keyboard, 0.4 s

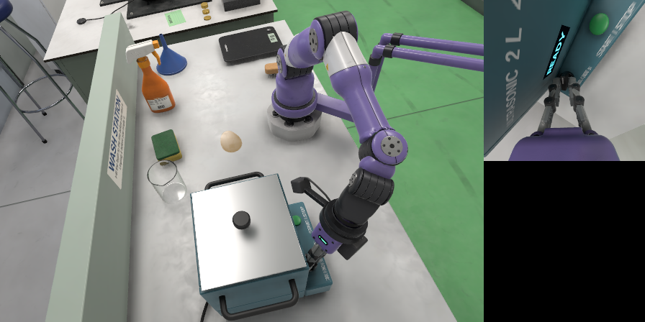R 62 548 180, -32 94 -14, 73 34 60, 12. Camera 1454, -10 79 60, 99 12 0

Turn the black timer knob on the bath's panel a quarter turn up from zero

> k8 e23 l4 x4
